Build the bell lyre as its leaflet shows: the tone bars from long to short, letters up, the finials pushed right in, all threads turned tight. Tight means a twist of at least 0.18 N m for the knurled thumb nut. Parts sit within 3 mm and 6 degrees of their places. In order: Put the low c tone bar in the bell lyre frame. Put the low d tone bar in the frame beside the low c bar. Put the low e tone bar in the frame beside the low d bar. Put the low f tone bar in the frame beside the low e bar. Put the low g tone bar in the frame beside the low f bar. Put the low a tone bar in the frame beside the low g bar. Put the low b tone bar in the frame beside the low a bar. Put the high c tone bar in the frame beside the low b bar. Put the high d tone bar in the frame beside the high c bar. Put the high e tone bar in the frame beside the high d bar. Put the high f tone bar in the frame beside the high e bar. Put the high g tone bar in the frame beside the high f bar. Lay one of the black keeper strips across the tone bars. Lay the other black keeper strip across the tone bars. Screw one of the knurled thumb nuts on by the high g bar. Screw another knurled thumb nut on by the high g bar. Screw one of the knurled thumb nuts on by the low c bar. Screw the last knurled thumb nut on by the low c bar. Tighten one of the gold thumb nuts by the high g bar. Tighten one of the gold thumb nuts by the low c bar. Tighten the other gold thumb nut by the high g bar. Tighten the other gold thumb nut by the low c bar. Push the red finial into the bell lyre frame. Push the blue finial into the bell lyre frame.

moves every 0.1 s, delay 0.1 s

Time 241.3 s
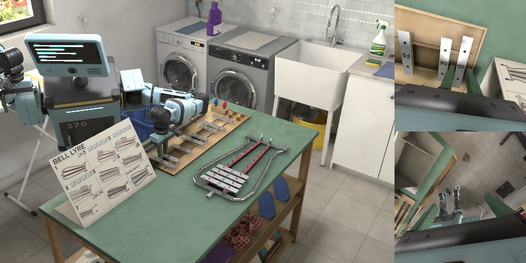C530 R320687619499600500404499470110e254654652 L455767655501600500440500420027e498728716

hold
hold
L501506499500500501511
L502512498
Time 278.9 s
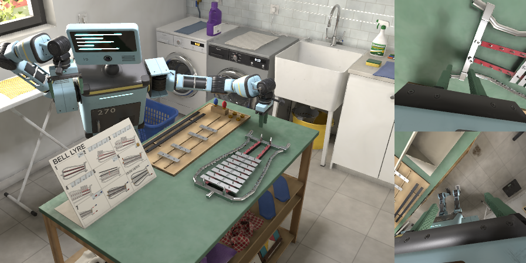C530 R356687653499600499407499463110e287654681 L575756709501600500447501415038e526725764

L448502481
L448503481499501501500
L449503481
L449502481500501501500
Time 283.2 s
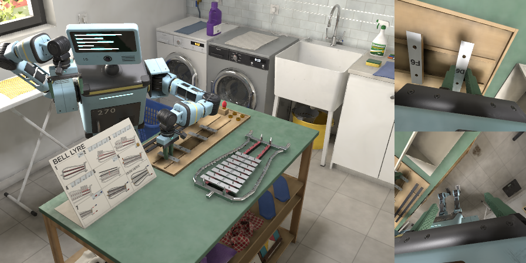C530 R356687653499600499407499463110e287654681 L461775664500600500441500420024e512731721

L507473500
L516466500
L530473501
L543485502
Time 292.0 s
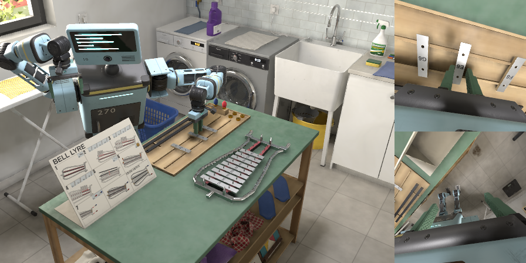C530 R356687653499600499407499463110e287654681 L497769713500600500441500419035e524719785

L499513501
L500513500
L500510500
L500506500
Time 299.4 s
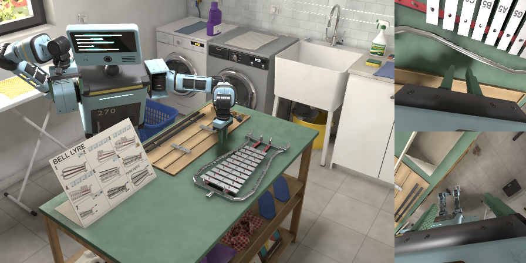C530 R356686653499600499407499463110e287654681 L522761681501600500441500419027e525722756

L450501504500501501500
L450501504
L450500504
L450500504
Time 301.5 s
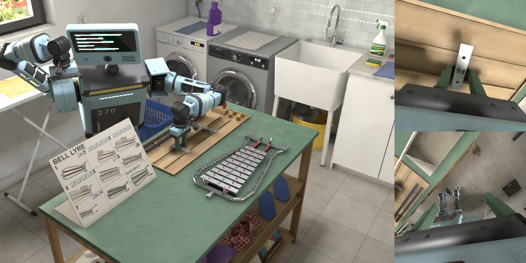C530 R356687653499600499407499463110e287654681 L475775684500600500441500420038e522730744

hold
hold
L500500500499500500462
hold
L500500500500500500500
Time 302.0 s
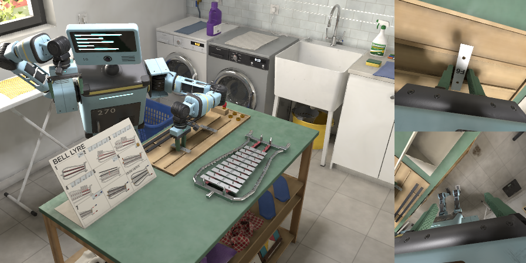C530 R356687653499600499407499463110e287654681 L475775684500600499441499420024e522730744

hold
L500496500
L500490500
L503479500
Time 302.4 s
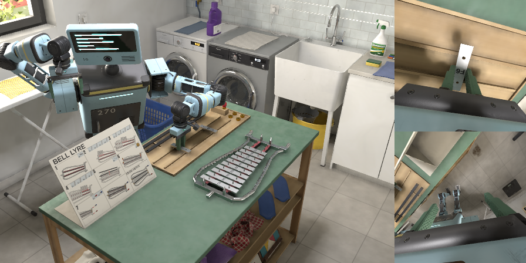C530 R356687653499600499407499463110e287654681 L475773684500600500441499420024e522729744

L510467500
L522468500
L537479499
L546491499
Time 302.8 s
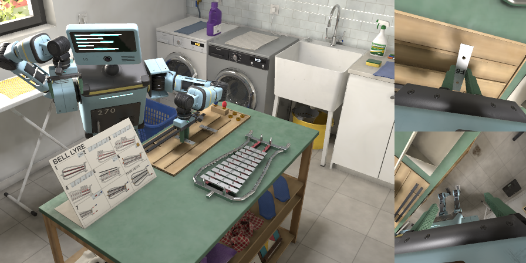C530 R355687653499600499407499463110e287654681 L485762684499600500440499420024e524724748

L550497500e505493524
L550499500
L550500499
L550501499
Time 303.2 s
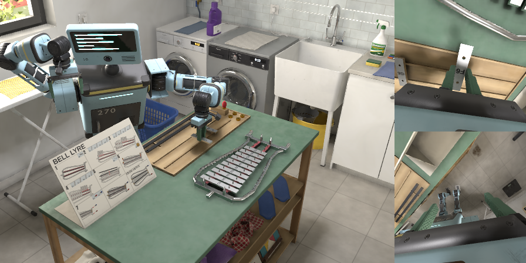C530 R356687653499600499407499463110e287654681 L504761684499600500440499420024e525722755

L549500499500500499500
L550500500
L550500500
L549500499
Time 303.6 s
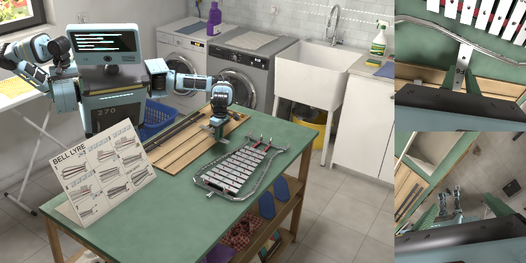C530 R356687653499600499407499463110e287654681 L528761684499600500441499420024e526722759

L549500499
L549500499
L550500499
L550500498e497494484
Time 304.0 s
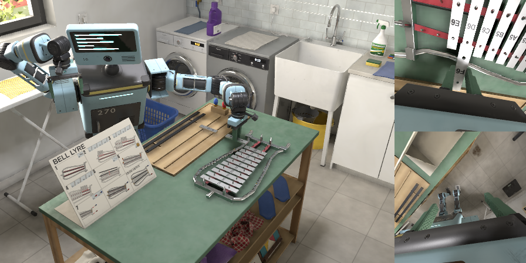C530 R356687653499600499407499463110e287654681 L550761684499600500441499420024e525722755

L549500498
L546503498500499498500
L541510498
L529513499
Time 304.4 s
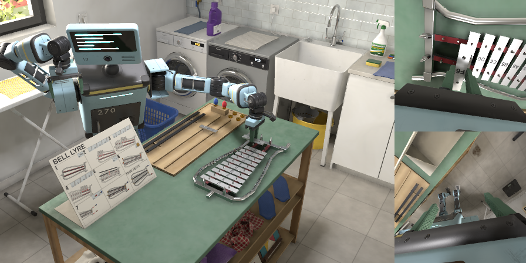C530 R356687653499600499407499463110e287654681 L570763684499600500441499419024e523719744

L513514499
L503510499
hold
hold
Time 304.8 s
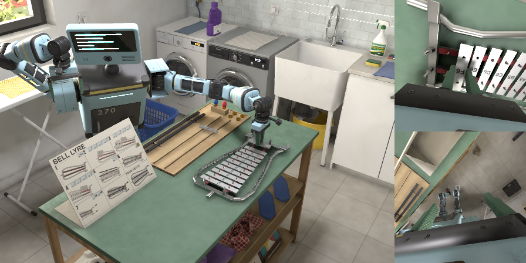C530 R356687653499600499407499463110e287654681 L573767684500600500441500419024e522721741

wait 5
L499500500
L499502500
L500504500
L500505500
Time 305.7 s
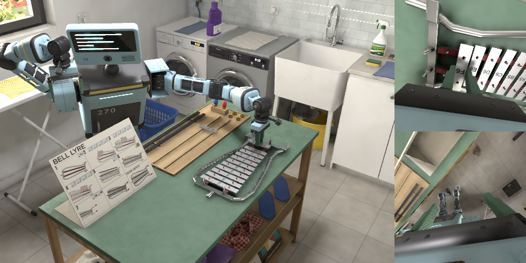C530 R356687653499600499407499463110e287654681 L573768684500600500441500419024e522721741

L500505500
L500505500
L501505501
L501505501
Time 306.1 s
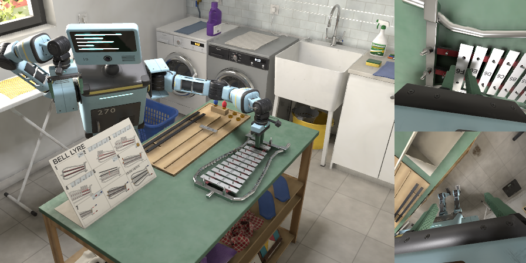C530 R356687653499600499407499463110e287654681 L573770684500600500441500419024e522722741

L500505500
L500505500
L500504500
L500504500
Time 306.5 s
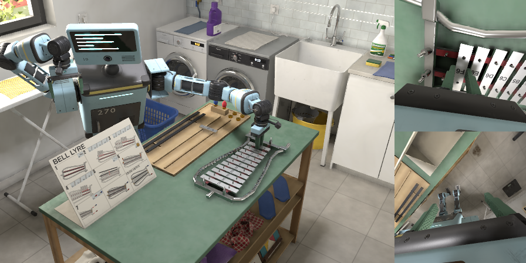C530 R356687653499600499407499463110e287654681 L573772684500600500441500419024e522723742

L500503500
hold
hold
L500500500500500500510
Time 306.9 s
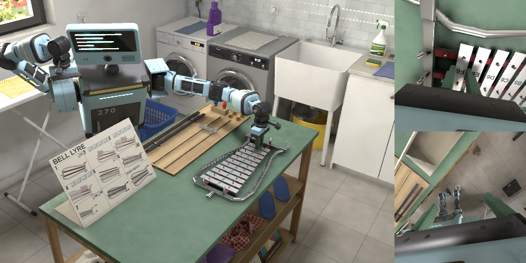C530 R356687653499600499407499463110e287654681 L573773684500600500441500419024e522723742

L500500500500500500503
hold
L499498499
L500496500
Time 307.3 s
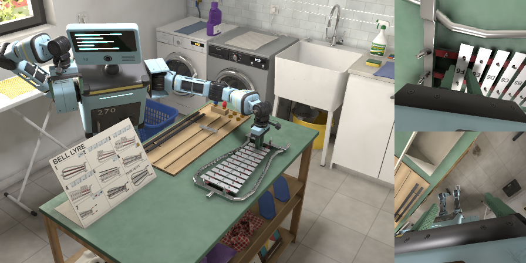C530 R356687653499600499407499463110e287654681 L573773684500600500441500419027e522723742

L501493501
L501492501
L500490500
L499487500
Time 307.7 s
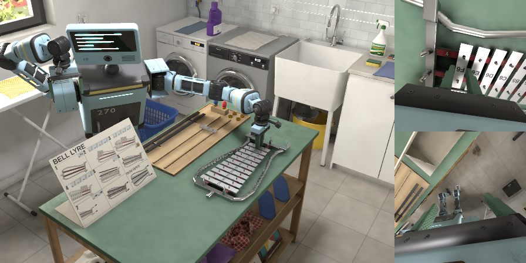C530 R356687653499600499407499463110e287654681 L573771684500600500441500419027e522722742

L494482504
L488479509
L479484517
L471492523
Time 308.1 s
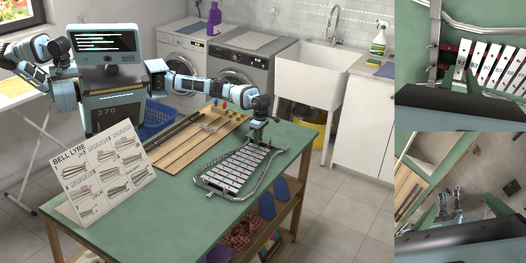C530 R356687653499600499407499463110e287654681 L569762686500600500441500419027e524720750

L465498528
L460500531
L457500534500500501500
L457500535
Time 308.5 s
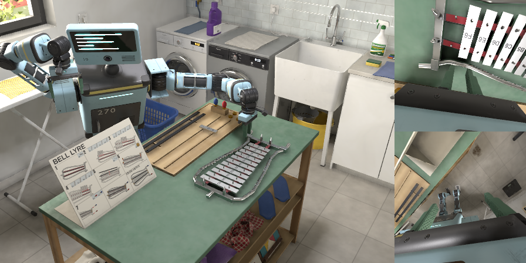C530 R356687653499600499407499463110e287654681 L556761697501600500441500419027e526720767

L457500535
L457500534
L456501534
L456501534
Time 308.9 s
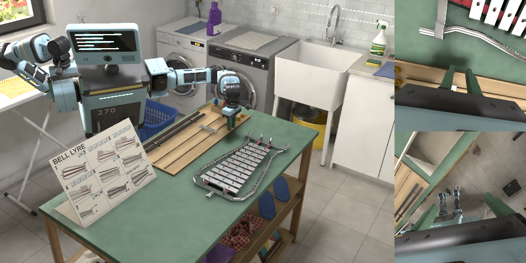C530 R356687653499600499407499463110e287654681 L537761712501600500441500419027e523717787

L457503535e486492536
L458508534
L463513529
L474516520
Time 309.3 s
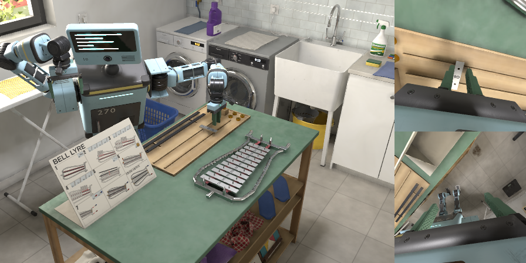C530 R356687653499600499407499463110e287654681 L516764728501600500441500419027e515712806

L486514511
L495508504
hold
hold
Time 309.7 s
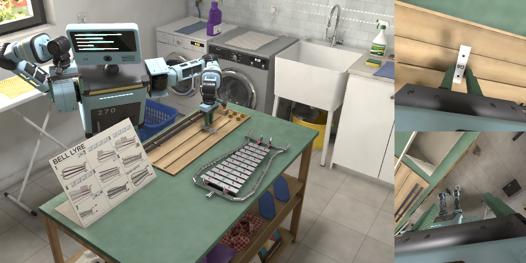C530 R356687653499600499407499463110e287654681 L511768732501600500441500419027e513711809

hold
L499506500500500501511
L497512500
L498514501
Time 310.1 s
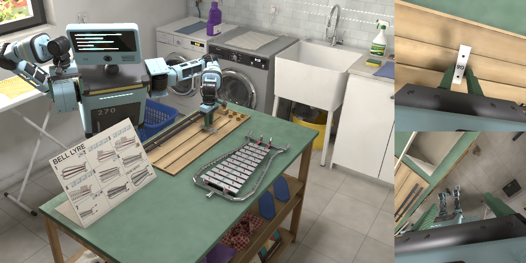C530 R356687653499600499407499463110e287654681 L510771732499600500441499419038e513711809

L500513500500501500500
L500510500
L500506500
hold
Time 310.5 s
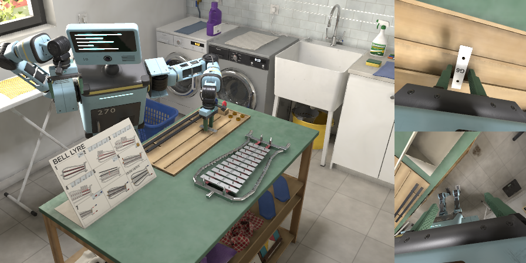C530 R356687653499600499407499463110e287654681 L510775732499600500441499420038e513711809

hold
L500500500
hold
L500500500500500500462
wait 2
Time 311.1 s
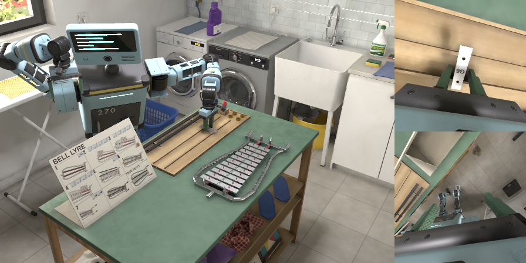C530 R356687653499600499407499463110e287654681 L510775732499600500441499420025e513711809

hold
L500499500
L500493500
L501485499
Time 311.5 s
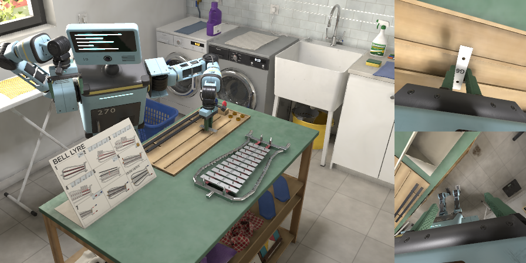C530 R356687653499600499407499463110e287654681 L510775732499600500441500420024e513711809

L506473496
L513466492
L526474484
L537486476
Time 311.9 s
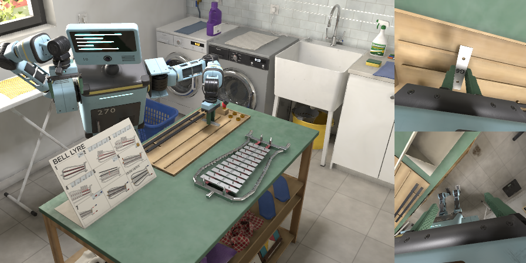C530 R356686653499600499407499463110e287654681 L514763730499600500441499420024e514711808

L543495473
L544499472500499499500
L545501472
L545501472
